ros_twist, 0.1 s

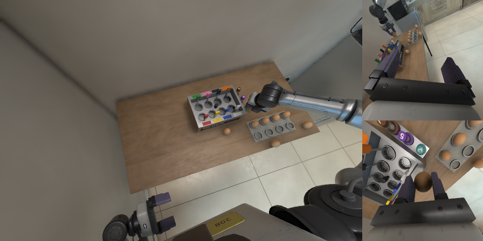R 379 -485 228, 16 -18 -97, -75 -66 0, 38. L 111 64 311, -8 -98 -18, -82 16 -54, 94. Base. Camera 211 -20 900, 32 -12 -94, -36 -93 0

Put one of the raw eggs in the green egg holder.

right_twist: {linear: {x: 0.125, y: 0.194, z: 0.063}, angular: {x: -0.02, y: 0.00, z: 0.84}}
right_gripper: {position: 0.034}
left_twist: {linear: {x: 0.000, y: 0.000, z: 0.000}, angular: {x: 0.00, y: 0.00, z: 0.00}}
left_gripper: {position: 0.094}
cmd_vel: {linear: {x: 0.000, y: 0.000}, angular: {z: 0.00}}
